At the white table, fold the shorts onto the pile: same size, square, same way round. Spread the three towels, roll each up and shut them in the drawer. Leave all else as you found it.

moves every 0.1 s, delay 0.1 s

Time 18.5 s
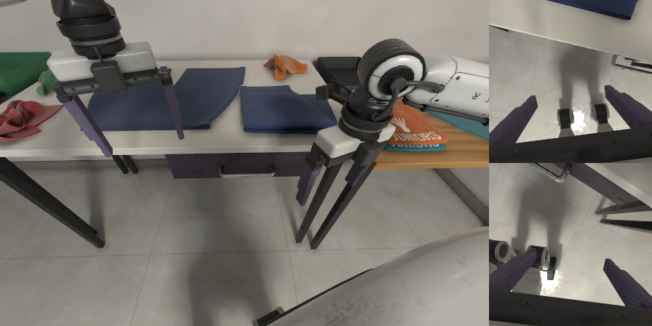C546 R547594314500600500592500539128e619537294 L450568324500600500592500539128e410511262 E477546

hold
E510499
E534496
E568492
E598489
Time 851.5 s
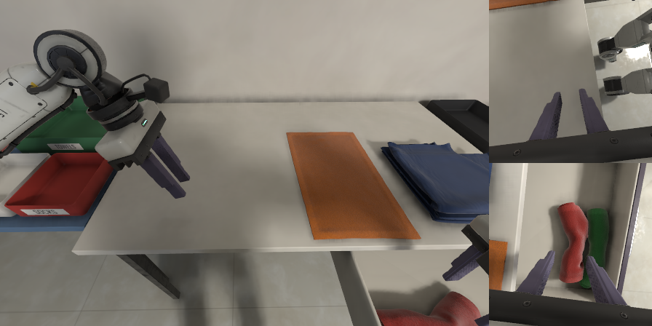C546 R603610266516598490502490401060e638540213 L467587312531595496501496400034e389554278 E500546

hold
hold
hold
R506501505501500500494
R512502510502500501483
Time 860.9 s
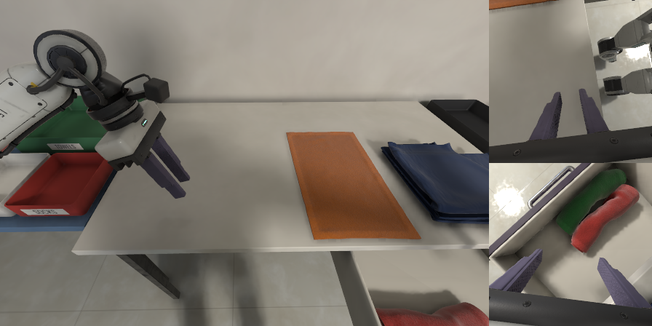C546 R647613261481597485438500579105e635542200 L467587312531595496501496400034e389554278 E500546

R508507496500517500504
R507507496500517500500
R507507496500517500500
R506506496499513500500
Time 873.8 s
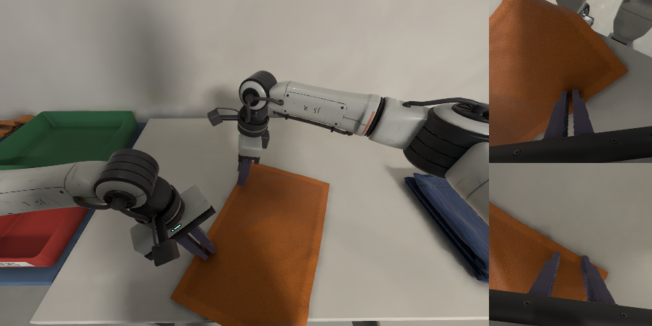C546 R499613340486599502500498600039e571544299 L480616289525597501421521442009e389556278 E500546

R503513499
hold
R499503501
hold
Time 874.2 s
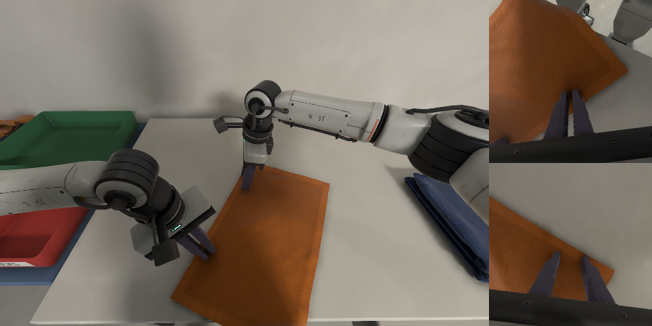C546 R501616340486599502500498600039e573546299 L480616289525597501421521442009e389556278 E500546

hold
L498506499
L498505499
L498504499
hold
R498502502500499500500 L498504499499499501500
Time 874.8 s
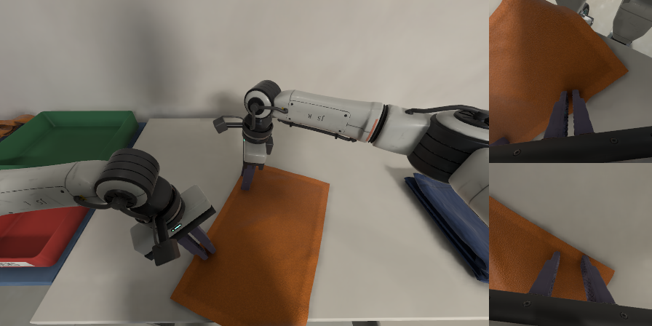C546 R501616340487599502500498600039e573546299 L480616289525597501421521442009e389556278 E500546

R495502503500497500500 L498504499499498501500
R492502503500496500500 L499504499499496500500
R489502504500495500500 L499504499499494500500
R486502505500493500500 L499504499500493500500
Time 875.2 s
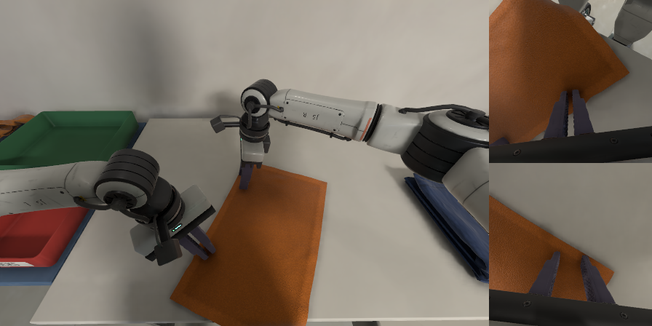C546 R498616341487599500494499600040e569546299 L480616289524597502424520438009e389556278 E500546

R484502505501492501500 L499504500500492500500
R482502505501491501500 L499504499499491500500
R481502505500491500500 L499505499499491501500
R480502505500491500500 L499505499499491501500
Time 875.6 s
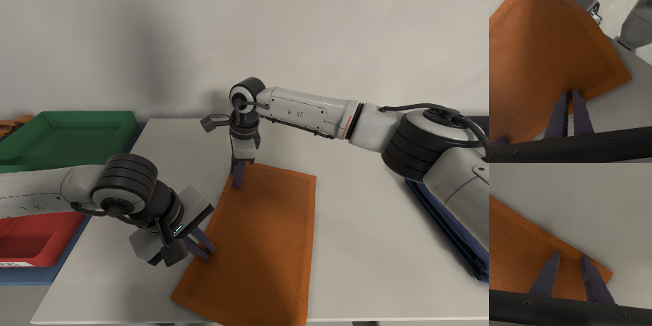C546 R492616343487599499483499599040e564546300 L480616289524597505432521430009e389556277 E500546

R481502504501490501500 L499504499499490500500
R482502503501490501500 L499504499499491500500
R482502503500491500500 L499504498499491500500
R484502502500493500500 L499504498499492500500
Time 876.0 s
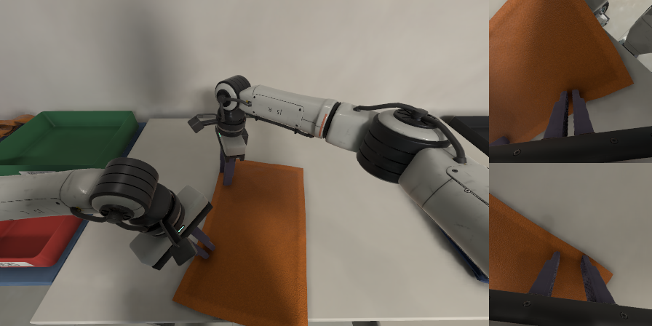C546 R485616344487599497470498595040e554546299 L480616289523597508441520422009e389557278 E500546

R486502501500494500500 L499504499499494500500
R490502501500495501500 L500504499499496500500
R492502500 L500504498499497500500
L500504498499498500500
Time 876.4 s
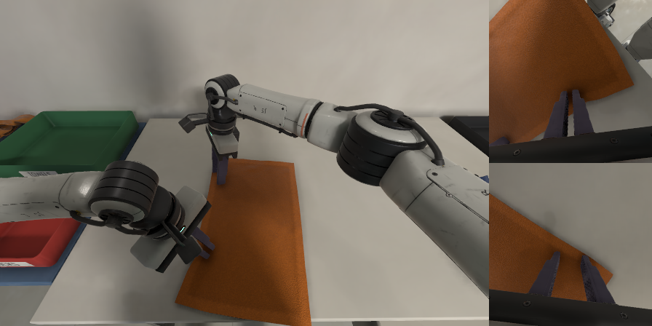C546 R480616344487599496462499592039e545546298 L480616289522597510448520417009e390558278 E500546

R497502500501499500500
hold
hold
R497502501500499501500
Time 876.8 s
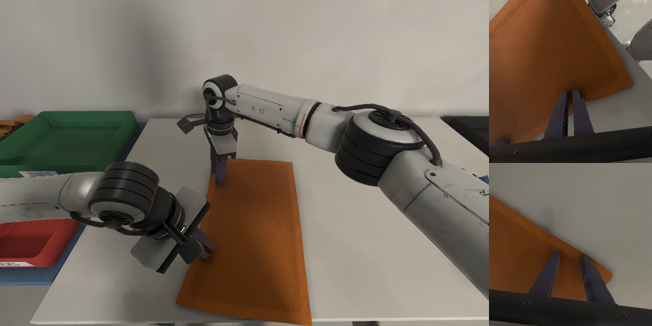C546 R479616344487599497461498592040e545546298 L480616289522597510449520416009e390558278 E500546

R495502501500498501500
R492503500500497500500
R490502500500496500500
R490502500500495500500
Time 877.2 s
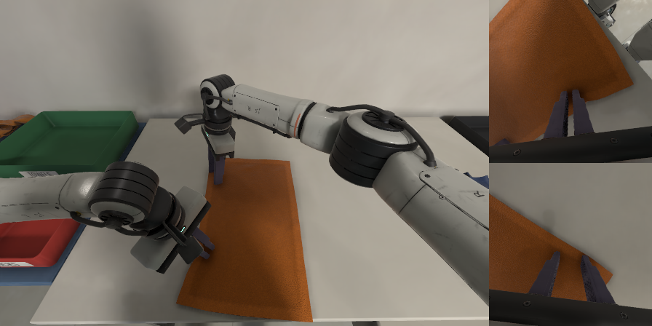C546 R477616344487599496458498591040e543546298 L479616289522597510449520416009e390558278 E500546

R492501500500496501500 L500503499499500500505
R495494500 L499496498
R498487500 L498489499498499500509
R506482501500504500500 L496483502495496500500e497487502
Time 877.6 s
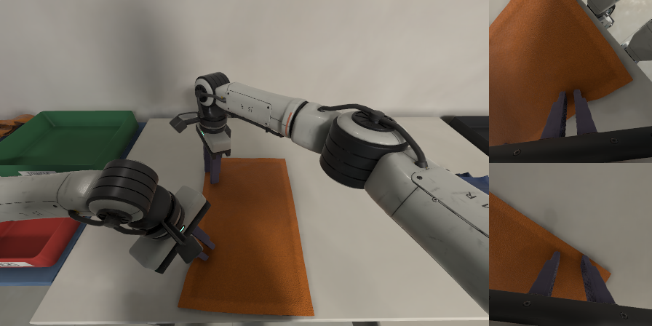C546 R475615344487599495454498589039e539545296 L479614289522597509449519416018e390557278 E500546

R516481502500509501500 L494481505491493500504
R526484505499510502500 L493483508488492500500
R532488506499510502500 L494486511488492500503
R533491506499509501500 L495490513491492501500
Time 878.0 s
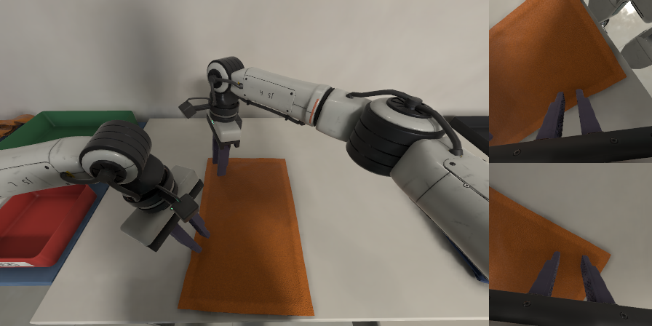C546 R485607346485599497467498594039e553541299 L476606292521598496459505409025e389552279 E500546

R533494506500509500500 L498493516494491501504
R534496506500508500500 L500495521498491501500
R535497506500507500500 L501496527501492501503
R535498506500506500500 L502497532502492501500
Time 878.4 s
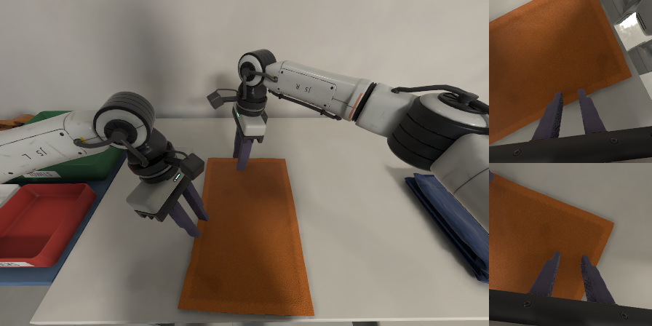C546 R498605348484599499478497597039e564541300 L476604299521598493470500405032e391551281 E500546

R534499506500506500500 L502498535502492501500
R531499506500506500500 L502499535502492501500
R526499506500506500500 L502499535502492501504
R519499505500505500500 L503500534502493501500
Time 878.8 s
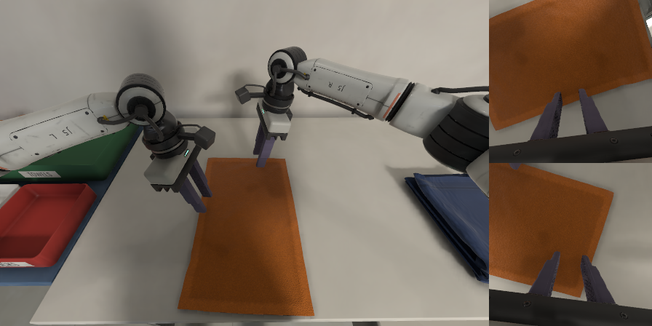C546 R513604351484599501488497599039e578540298 L477603316520598498483502401036e397550285 E500546

R513500504500504500500 L503500533501494501500
R509500503500503500500 L504500532501495501500
R507500503501503500500 L505500531502496501500
R507499503 L506501530502496501500
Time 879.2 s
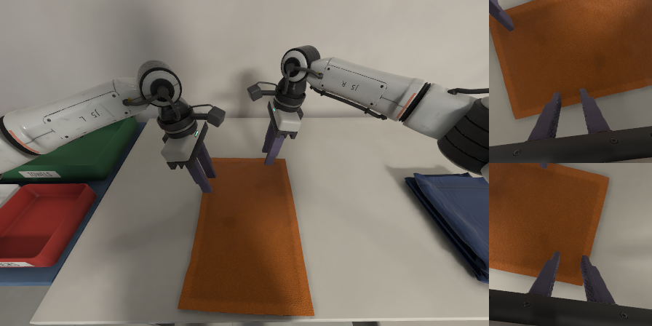C546 R517604353483599502493496600039e581540297 L478603329518598500490502401036e402549289 E500546

R507499503500502500500 L506501530501496500503
R505500502500503500500 L507501531501496500500
R504500502 L508501531501497501500
R503500502501502500500 L509501530501497501500
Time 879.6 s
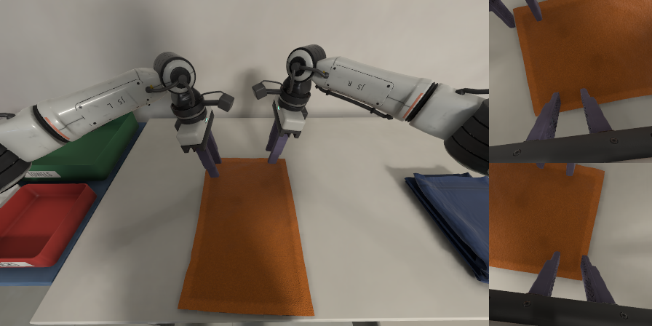C546 R520603354483599504496496600039e583540297 L481603342518598502495503400039e410548293 E500546

R503500502501502500500 L509502529501496501500
R502500501500502499500 L507502524502497501500
L505501517502498501500
R500500500500501500500 L503500509
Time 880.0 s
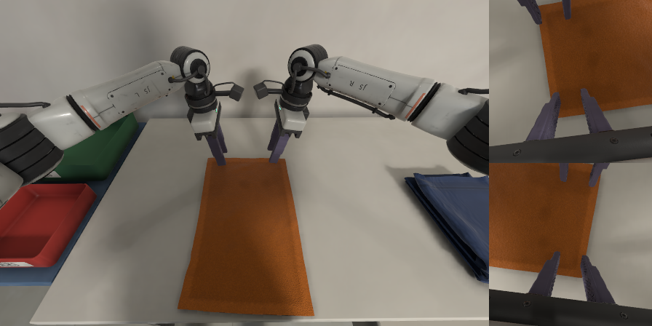C546 R521603355484599505499495600039e583540297 L484604353516599504500504400039e421546297 E500546

hold
hold
hold
hold
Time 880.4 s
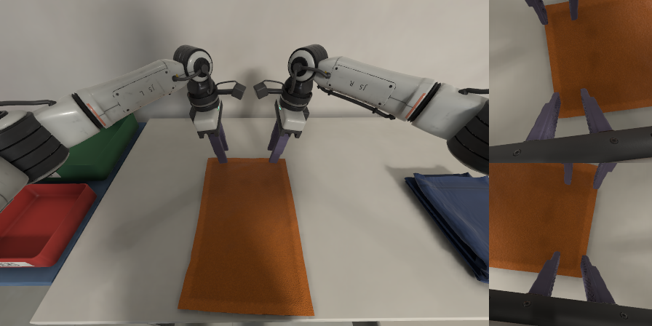C546 R521603355484599505500495600039e583540297 L485604355515599505500505400039e423546297 E500546

hold
hold
L500501500
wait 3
R497503505498500500500 L501503505498500500500
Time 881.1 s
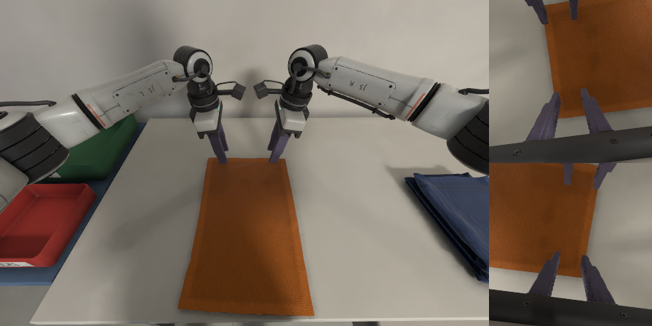C546 R521603355484599505500495600039e583540297 L485604355515599505500505400039e423546297 E500546

R494508510497500499500 L502506510496500500500
R493513513495500499500 L503511514495499501500
R494516513494500499500 L502514514494499501500
R496518510494499499500 L502517510494500501500
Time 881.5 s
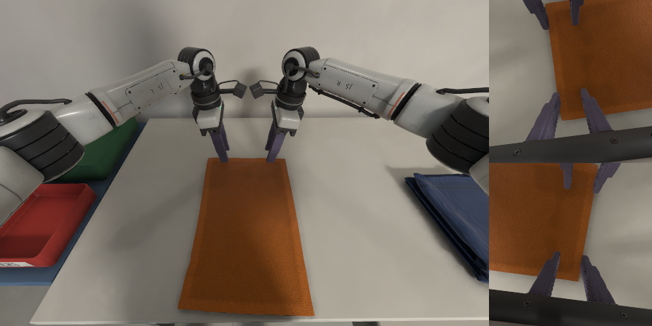C546 R519606358485599500500500600039e576541299 L486607358515599500501500400039e430546299 E500546

R498520506495500499500 L501518506495500501500
R500517503496500499500 L500517503496500500500
R500513501 L499513502498500500500
R500507501499500500500 L499508501
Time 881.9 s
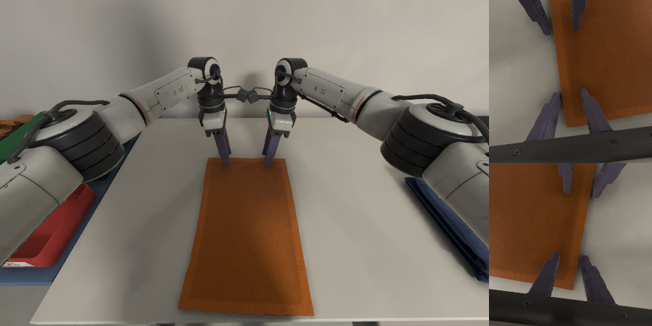C546 R518614361486599491499508600039e561544300 L486614361515599491501491400039e444546299 E500546

hold
hold
hold
hold
